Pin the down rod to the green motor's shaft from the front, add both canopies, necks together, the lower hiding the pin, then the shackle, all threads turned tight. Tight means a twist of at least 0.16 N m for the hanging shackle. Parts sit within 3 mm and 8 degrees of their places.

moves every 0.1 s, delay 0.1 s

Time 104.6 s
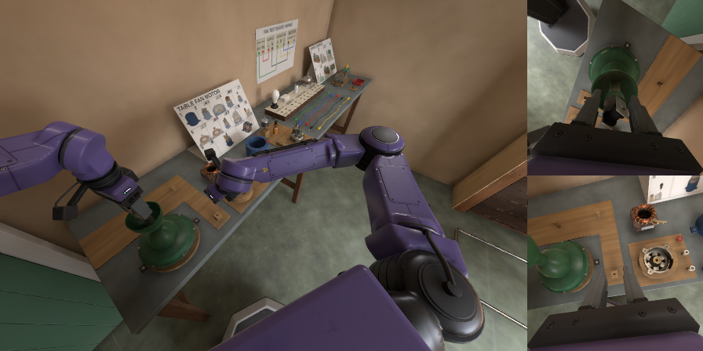C549 R462616337455582536562500578030e569566333 L418602312499600500407499537049e392526235

L500499500500501500460
L500499500501500500460
L500500500501500500460
L500500500500500500490
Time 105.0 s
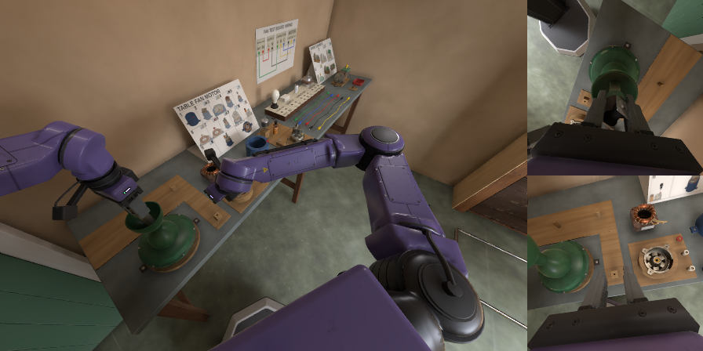C549 R462616337455582536562500578030e569566333 L418602312499600500407499537033e392526235

L500500501500504500490
L500500501500523500490
L500500500500545500500
L500500500500560500500
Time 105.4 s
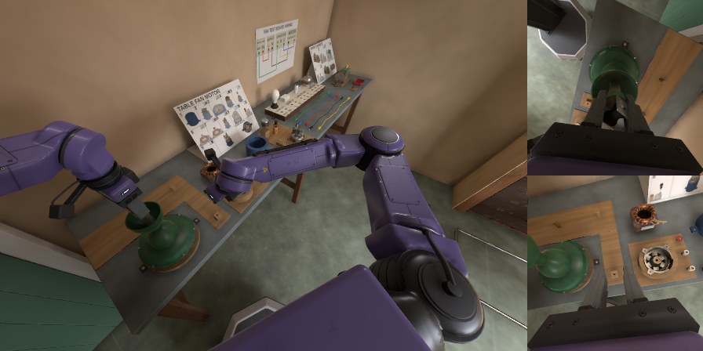C549 R462616337455582536562500578030e569566333 L418602312499600499415499552033e392527235

L500500500500564500500e498502500
L500500500499565500500
L500500500499565500500
L500500499499565500500
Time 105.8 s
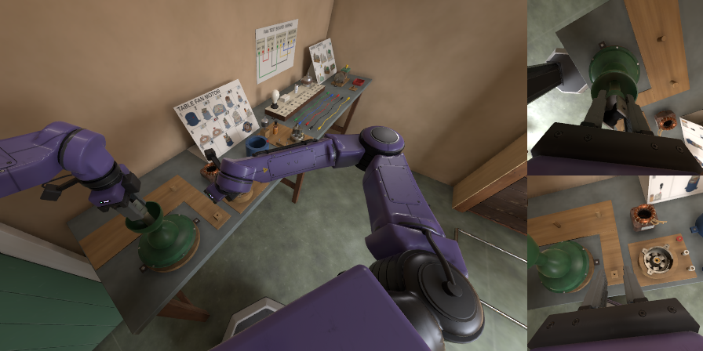C549 R462616337455582536562500578030e569566333 L418602312499600500480500598033e391528235

L500500499499565500500
L500500499499564500500
L500500499499564500500
L500500499499565501500
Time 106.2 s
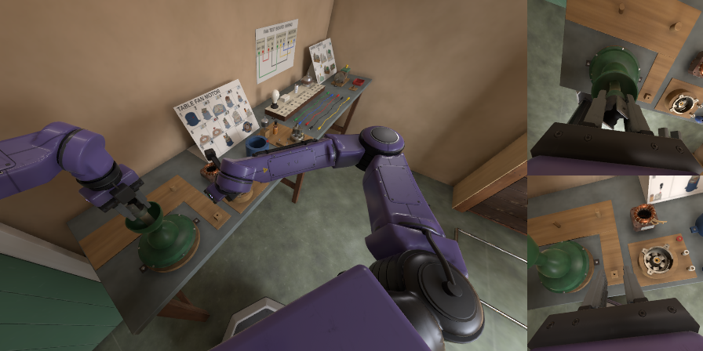C549 R462616337455582536562500578030e569566333 L418602312500600501560500580033e389529235

L500500499499565501500
L499500499499565501500
L499500499499565501500
L499500499499565501500
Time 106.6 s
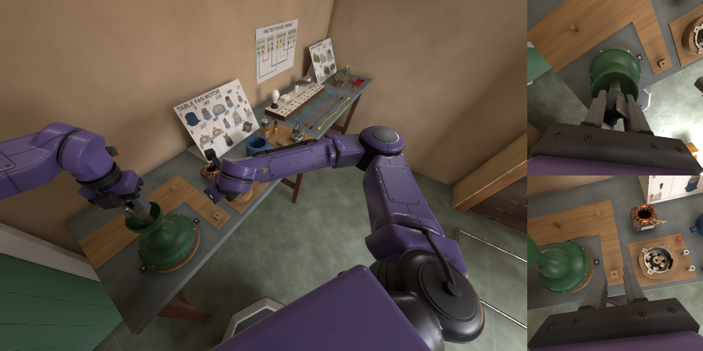C549 R462616337455582536562500578030e569566333 L418602312500600501600500509033e388531235

L499500499499565501500
L499500500499564501500
L499500500499564501500
L499500500499565501500
